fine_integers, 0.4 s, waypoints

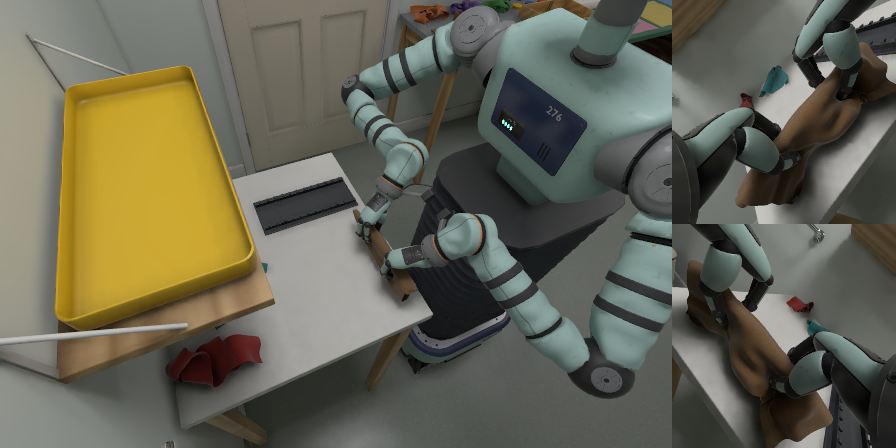R 404 -36 48, 8 13 -99, 96 25 11, 0, tips 14 30 104, 17 44 106, 4 39 104. L 401 63 48, 8 -13 -99, -97 23 -11, 0, tips 14 -29 103, 18 -42 105, 4 -40 104. Base. Camera 676 337 709, -26 -53 -80, -91 40 3
40405,-3613,4774,-19002,-24652,-2384,0,1396,3021,10358,1745,4391,10561,372,3941,10389,40125,6347,4830,19181,-24527,2387,0,1437,-2887,10330,1828,-4194,10502,412,-4020,10380,0,0,0

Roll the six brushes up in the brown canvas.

40946,-3645,3968,-18855,-24347,-2016,30,1358,4030,10091,1719,3590,10258,417,3845,10319,40675,6280,3983,18932,-24314,1974,3,1365,-3662,10116,1743,-3658,10263,415,-3915,10329,-14,1,0
